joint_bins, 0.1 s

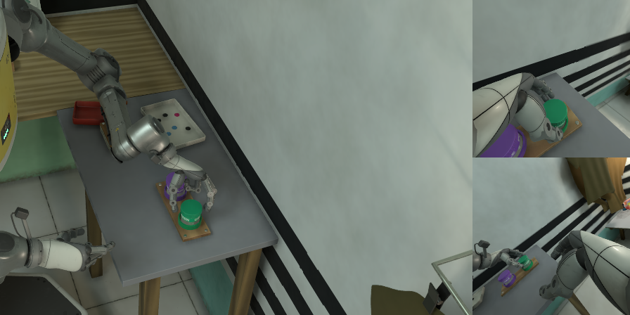R joints -23 55 -53 135 -65 -39 160, 327 -146 933, 45 78 -44, 87 -50 0, 44, tips 12 9 134, 16 93 136, 7 47 80, -11 43 71. L joints 31 35 -65 116 4 -69 102, 560 29 866, 7 -45 -89, -99 -17 0, 68, tips 12 -8 134, 26 -93 136, 7 -93 135, -11 -45 65. Torso joints 788. Camera 455 -1177 2162, 12 73 -67, 99 -6 12

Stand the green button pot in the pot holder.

128 128 128 128 128 128 128 110 128 128 128 128 128 128 128 128 128 128 128 128 128 128 128 128 128 128 128 171 128 128 128 128 128 128 128 128 128 128 128 129 128
